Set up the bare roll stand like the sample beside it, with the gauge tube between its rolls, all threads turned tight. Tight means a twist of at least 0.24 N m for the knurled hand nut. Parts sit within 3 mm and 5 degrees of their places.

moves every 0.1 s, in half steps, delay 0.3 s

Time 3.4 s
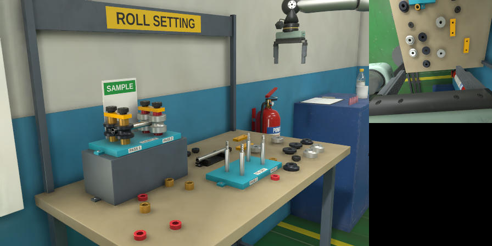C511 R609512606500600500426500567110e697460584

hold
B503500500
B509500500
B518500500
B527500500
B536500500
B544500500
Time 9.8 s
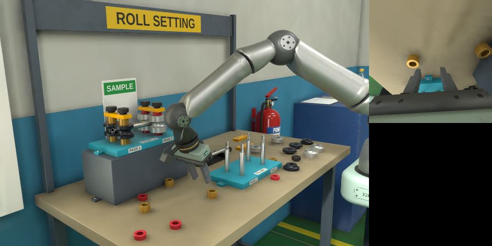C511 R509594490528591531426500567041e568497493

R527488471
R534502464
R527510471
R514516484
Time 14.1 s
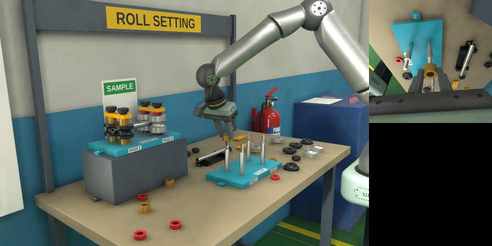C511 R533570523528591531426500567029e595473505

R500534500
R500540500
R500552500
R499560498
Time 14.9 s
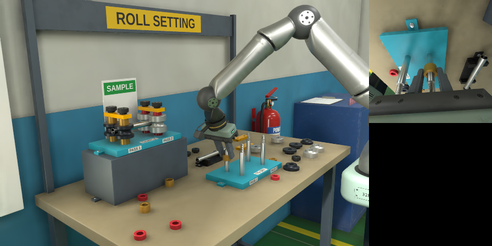C511 R533590523529591531426500567029e585480507

hold
hold
hold
R500500500
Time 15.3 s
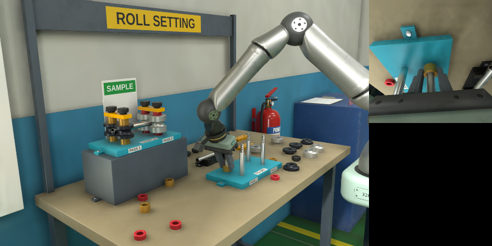C511 R533597523528591531426500567029e583483508

R500500500500500500510
hold
hold
hold
R500496500
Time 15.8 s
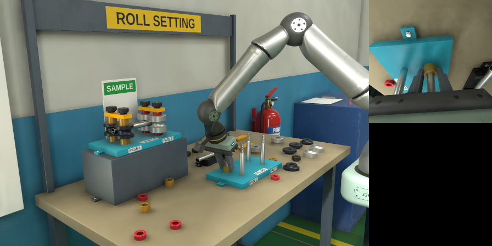C511 R533597523528591531426500567039e583483508

R498478497
R492456491500496500500
R467444471498488501500
R442444449497478502500
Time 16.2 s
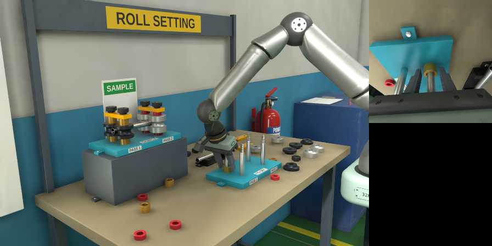C511 R533596523528591531426500567039e583483508

R424458432497470502500
R417476425497462502500
R412492421497458502500e459534476
R411498419498458501503
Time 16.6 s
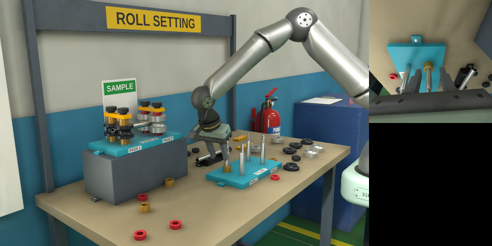C511 R521584512522592533416500555039e584481503

R409504420498458501500
R410510418501458502500
R410514422504458502500
R410516422504460502500
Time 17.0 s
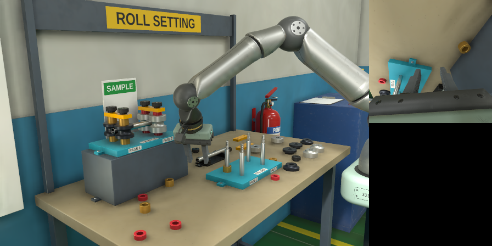C511 R502583494510592537403501525042e574490496

R412520421503462501500
R416526423504464500500
R424530432506476501500
R436532444504488502500
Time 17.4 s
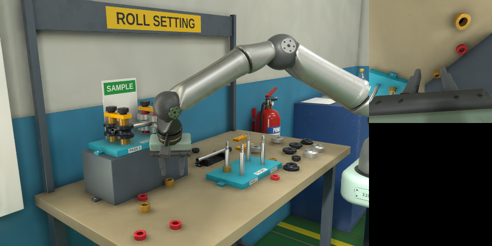C511 R482586476498592540400500495042e563504484

R456534461501494502500
R477530479
R490516492
R496506498
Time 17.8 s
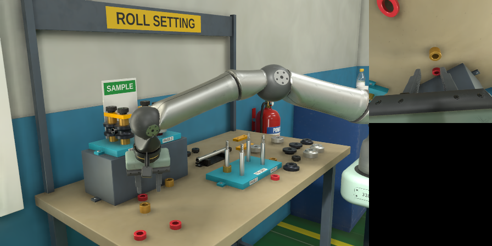C511 R469593463493591542402501482042e556524471

hold
hold
R498518501
R498534501
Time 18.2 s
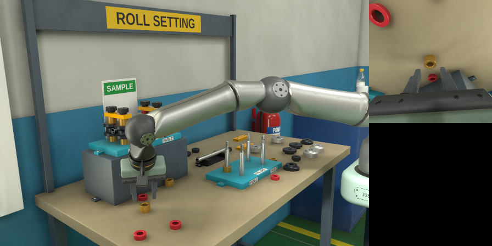C511 R467595462493591542402500482042e555528469

R498536501
R500524500
R500512500
hold
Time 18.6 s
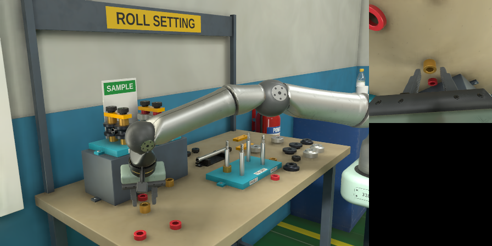C511 R467601462493591542402500482042e555530469

R500500500
R500500500500500500460
R500500500500500500460
R500500500500500500460
R500500500500500500490
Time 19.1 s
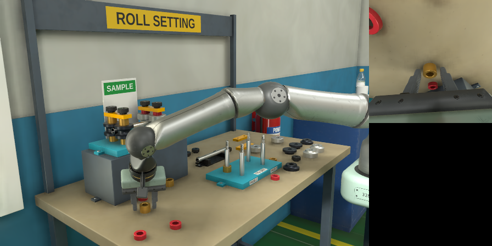C511 R467602462493591542402500482042e555531469

R500500500500500500490
R500500500500500500490
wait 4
R508480505e504476517
R519458511498504501500
R545440530496512500500
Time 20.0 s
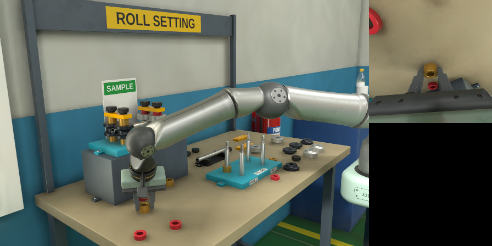C511 R467602462493591542402500482029e555531469

R571438545496522500500
R589438557494532499500
R595444560496538498500
R598450561496542498500
